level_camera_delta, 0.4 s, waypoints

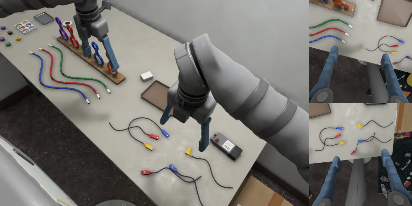R 82 494 267, 1 100 1, 78 0 -63, 113. L -189 497 557, 0 100 0, 83 0 -56, 119. Camera 1525, 0 81 59, 100 -1 0

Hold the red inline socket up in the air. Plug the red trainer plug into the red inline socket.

R471541493506593490431 L523517478501516499425
